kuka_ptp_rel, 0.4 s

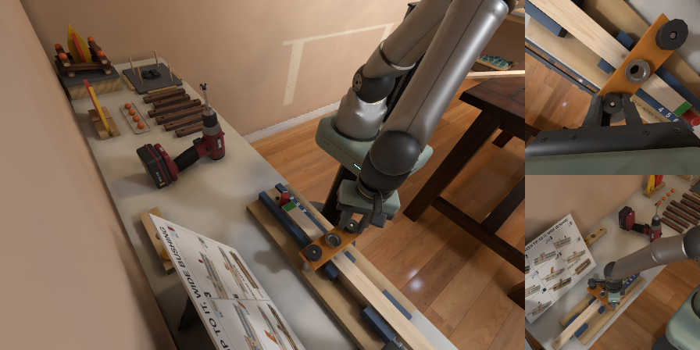R joints -66 26 -33 123 23 38 155, 368 256 92, 0 0 -100, 67 -74 0, 31. Torso joints 541. Base. Camera 767 381 588, -46 -52 -71, -80 60 8

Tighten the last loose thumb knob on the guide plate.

PTP_REL {A1 -3.51, A2 1.09, A3 -4.33, A4 -0.05, A5 3.26, A6 0.98, A7 6.01}
GRIP(23.1)
